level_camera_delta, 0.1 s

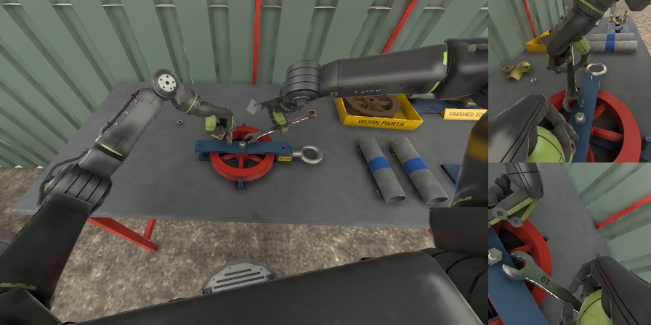R 108 389 425, 21 98 -1, -31 7 95, 6, tips 17 32 107, 18 61 108, 7 43 68, -10 41 60, -21 40 54. L -49 403 383, 27 88 -40, -84 1 -54, 0, tips 21 -44 80, 17 -47 124, 6 -44 75, -10 -40 66, -22 -39 60. Base. Head -10 53. Camera 479, 0 80 60, 100 0 0

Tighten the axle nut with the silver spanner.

R500507497495501497494t500504497i501494497m500500501r500500500l500500501 L500507500500500500500t500500501i500499501m500500500r500500500l500500500 B500500500 E499500
